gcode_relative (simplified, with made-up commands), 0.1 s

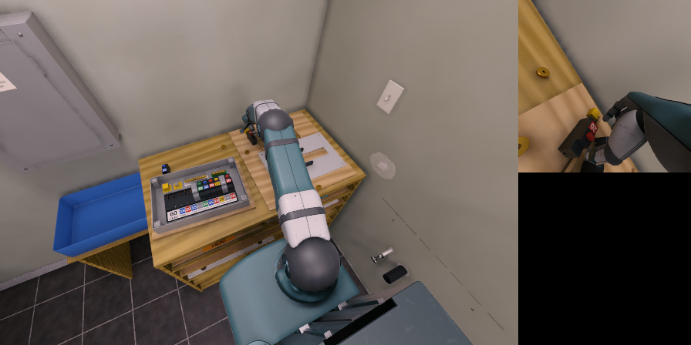R 799 -172 97, 2 -25 -97, 100 10 0, 36, tips 15 11 125, 15 82 125, 6 44 74. Base. Head -24 54. Camera 7 143 870, 54 -24 -81, -41 -91 0

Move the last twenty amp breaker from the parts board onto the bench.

G91 G1 X0.7 Y0.1 Z-3.5 A0.0 B0.0 C0.0 S36.8
